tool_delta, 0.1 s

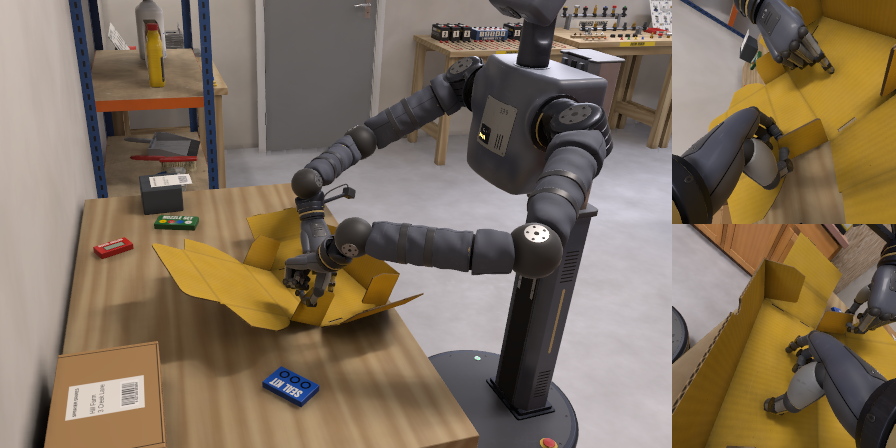R -1 762 1254, 0 100 1, 32 1 -95, 56, tips 15 -1 124, 15 98 125, 6 43 74, -10 40 66, -21 39 59. L -45 709 1058, -28 94 -17, 52 0 -85, 0, tips 17 -37 106, 19 -51 108, 6 -45 62, -10 -42 56, -22 -41 51. Base. Camera 778, 2 45 90, 100 -4 0

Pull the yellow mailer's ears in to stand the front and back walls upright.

R519492498500500500499t498500500i500497501m500500501l500500500 L500500501500500500500t502486491i503514489m500501500r499500500l501501501
